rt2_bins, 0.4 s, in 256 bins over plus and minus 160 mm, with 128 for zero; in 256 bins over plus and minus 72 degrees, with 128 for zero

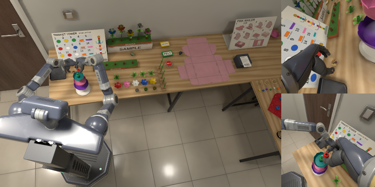R 515 53 314, -32 27 -91, 65 76 0, 10, tips 16 27 125, 16 60 126, 7 43 68, -10 41 60, -22 40 54. L 633 182 67, 0 0 -100, -76 65 0, 48, tips 15 -15 125, 23 -79 126, 6 -78 125, -10 -40 66, -21 -39 59. Base. Camera -198 -405 1685, 41 -1 -91, 17 -98 8

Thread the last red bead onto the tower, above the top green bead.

0 120 138 124 128 128 128 255 128 128 128 128 128 128 128 128 128 128 128 128 128 128 128 128 128 128 128 128 128 126 128 128 128 128 128 128 128 128 128 128 128 128 128 128 128 128 128 128
